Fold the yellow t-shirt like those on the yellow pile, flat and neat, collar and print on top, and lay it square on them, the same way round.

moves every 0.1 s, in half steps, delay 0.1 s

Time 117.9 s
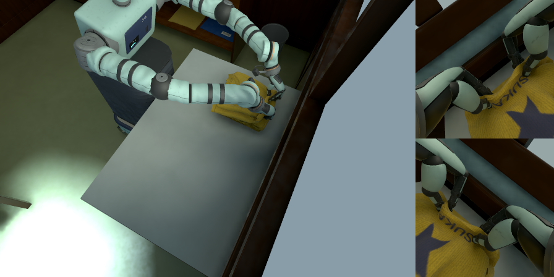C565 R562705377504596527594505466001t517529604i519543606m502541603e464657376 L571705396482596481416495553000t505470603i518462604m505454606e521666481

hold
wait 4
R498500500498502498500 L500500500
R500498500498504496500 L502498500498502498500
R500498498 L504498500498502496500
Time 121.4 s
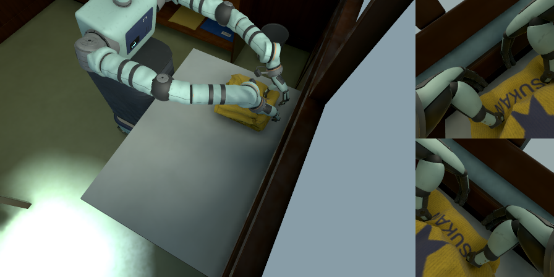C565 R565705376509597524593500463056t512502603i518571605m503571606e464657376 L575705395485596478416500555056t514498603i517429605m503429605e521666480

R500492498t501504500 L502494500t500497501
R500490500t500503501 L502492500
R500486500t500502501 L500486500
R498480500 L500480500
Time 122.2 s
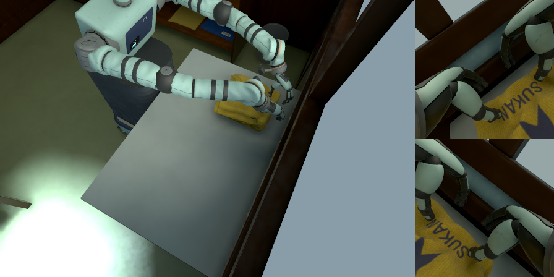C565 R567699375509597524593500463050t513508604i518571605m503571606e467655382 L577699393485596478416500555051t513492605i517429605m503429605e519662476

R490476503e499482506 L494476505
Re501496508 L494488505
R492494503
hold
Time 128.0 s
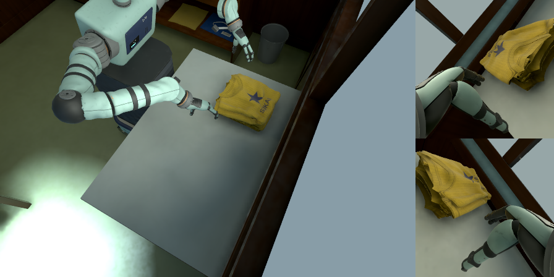C565 R500696370509600501598491485080t512490603i518589604m503589606e409633340 L543697449510598484433519572081t513510603i517411604m503411605e521665547

R539514492500518504500 L534516478507482507500
R539516490500516502500 L534518478505484508500
R539520490502516502500 L534518476503482506500
R539522490502516502500 L533520474503482506500
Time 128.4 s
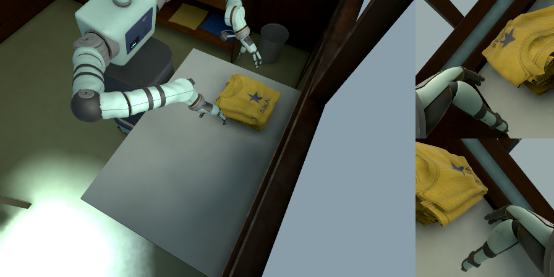C565 R509700368506600502596495472080t512490603i518589604m503589606e420635342 L551701444505599490423510563081t513510603i517411604m503411605e524668537

R537522492502516502500 L531524475503484506500
R536524496502516502500 L528524475505484506500
R532524501500516502500 L522524476503484506500
R528524503500514502500 L516524476503486506500
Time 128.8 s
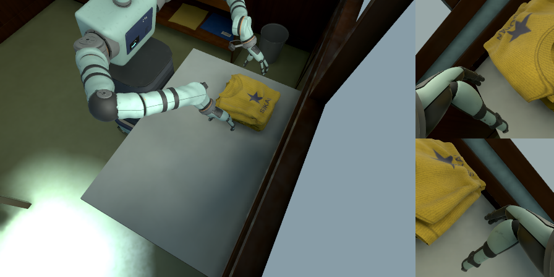C565 R518706366504600504592498460080t512490603i518589604m503589606e430639345 L558707438501600493415504552081t513510603i517411604m503411605e526671527

R523520510502510502500 L507520475502490504500
R518516514502506500500 L501516476500494502500
R511512513500504500500 L498512482500496500500
R507508509 L497508488
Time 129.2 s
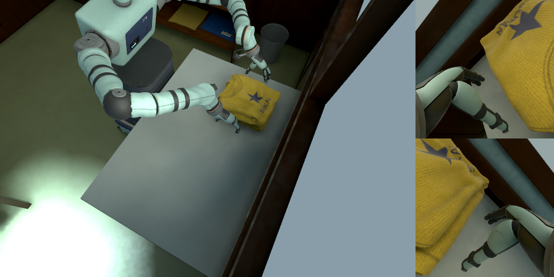C565 R524712368503600505588500453080t512490603i518589604m503589606e437642348 L561713432497600495411500545081t513510603i517411604m503411605e527674519

R503502506 L495502492
hold
L498496500
hold
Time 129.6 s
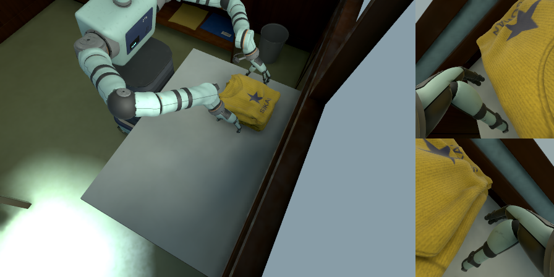C565 R525713369502600505588500452080t512490603i518589604m503589606e439643349 L560714430498600495410500545081t513510603i517411604m503411605e527675517

R498498502
hold
hold
L502496500
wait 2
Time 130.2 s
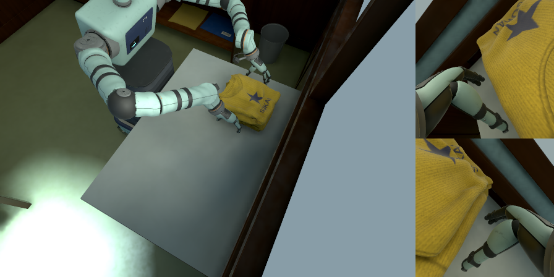C565 R525713369502600505588500452080t512490603i518589604m503589606e439643349 L561714430498600495411500545081t513510603i517411604m503411605e527675517

L498496500500498500500
L496496498
R498496502 L496496496
R501496506 L495498494
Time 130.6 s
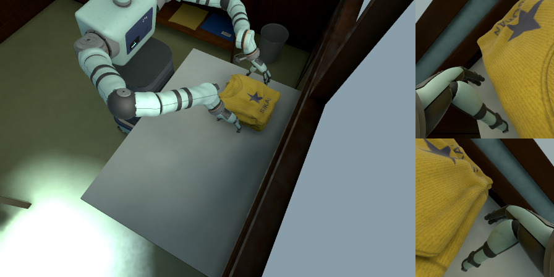C565 R525713369502600505588500452080t512490603i518589604m503589606e439643349 L561714430498600495410500544081t513510603i517411604m503411605e527675517

R503496508500502500500 L493498495
R503498510 L493496493
R503498510 L491496491
R503496510 L491496491
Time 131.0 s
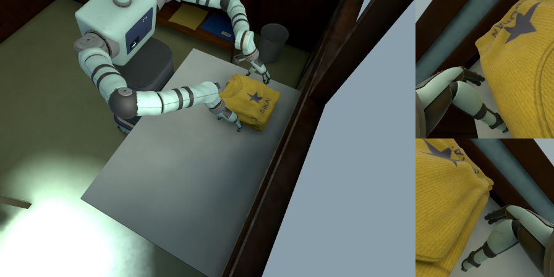C565 R526713371502600505587500451080t512490603i518589604m503589606e440643350 L560714428498600495410500544081t513510603i517411604m503411605e527675515

R501496510 L491496491
R501496510 L491496491
R503496510 L491496491
R503494510 L491496491
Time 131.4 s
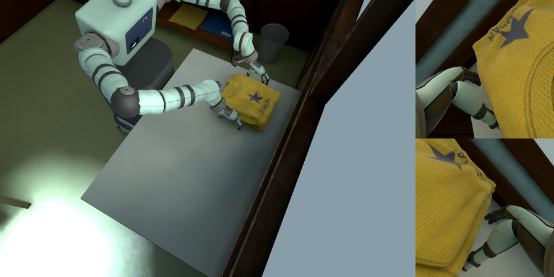C565 R527713373502600505587500451080t512490603i518589604m503589606e441643351 L558714426498600495410500544081t513510603i517411604m503411605e527675513

R501494510 L491496491
R501494510 L491494493
R501494510 L491492493
R501492510 L491490491
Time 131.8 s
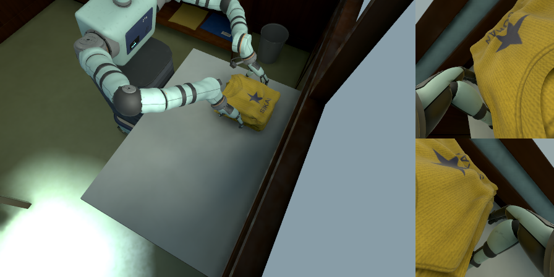C565 R528713375502600505587500451080t512490603i518589604m503589606e443643352 L557714424498600495410500544081t513510603i517411604m503411605e527675511

R501492510 L491490491
R501494510 L491492493
R501494508t501499500 L493492495t501501500
R501492508 L493492495i501500500
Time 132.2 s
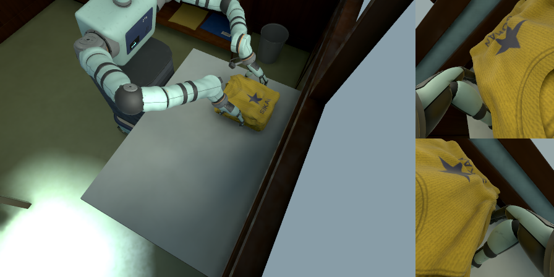C565 R529712376502600505587500451080t510490603i518589604m503589606e444643353 L556713422498600495410500544081t511510603i517411604m503411605e527675510

Rt504499500 Lt503501500i502500500
hold
Rt506500501 L496494498t505501500i503500500
R500496504t507500501i502502500
